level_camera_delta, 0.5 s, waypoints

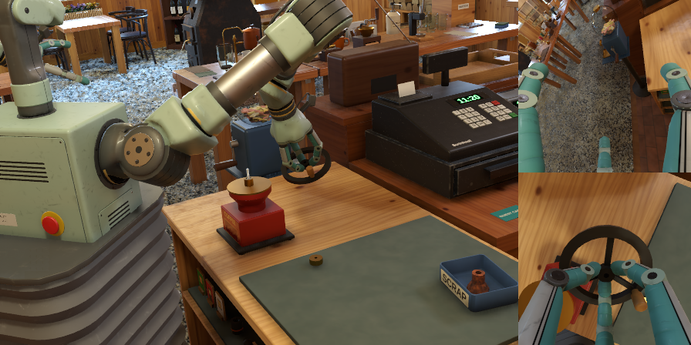R 56 515 1359, 25 92 32, 32 23 -92, 15, tips 0 -14 147, 14 9 147, -13 8 146. L -512 288 1525, 55 50 67, 72 11 -68, 142, tips 0 82 147, 71 -41 147, -71 -41 147. Base. Camera 1590, -4 36 93, 100 10 0

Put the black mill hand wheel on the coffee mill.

R397467517467477521485t500513494i483488490m516492491 L499500501 B500500500
